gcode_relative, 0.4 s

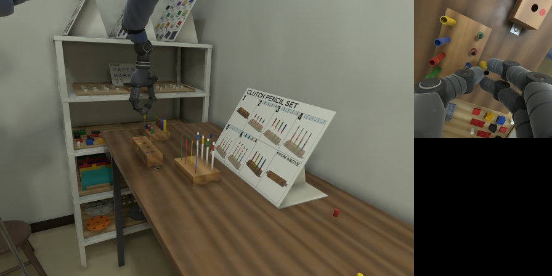R 723 233 131, -4 -4 -100, -99 -16 4, 0, tips 0 -11 176, 15 15 179, -15 6 176. Base. Camera 178 -846 412, 62 72 -32, 77 -64 5

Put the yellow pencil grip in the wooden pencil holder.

G91 G1 X-43.2 Y-82.8 Z1.0 A0.0 B0.0 C0.0 S0.3
